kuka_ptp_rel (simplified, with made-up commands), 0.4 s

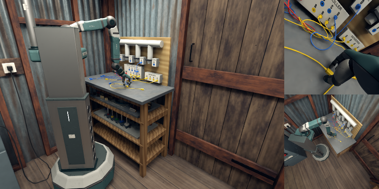R joints 64 69 112 -39 -3, 283 -418 865, -3 -2 -100, 48 -87 0, 15, tips 15 25 124, 16 68 125, 6 44 75. Torso joints 859. Base. Camera -1179 -460 1325, 93 -7 -35, -7 -100 1

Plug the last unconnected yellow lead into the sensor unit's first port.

GRIP(5.9)
SET_thumb({thumb_x 0.2, thumb_y 7.1, thumb_z 0.1})
SET_index({index_x 0.2, index_y -7.7, index_z 0.1})
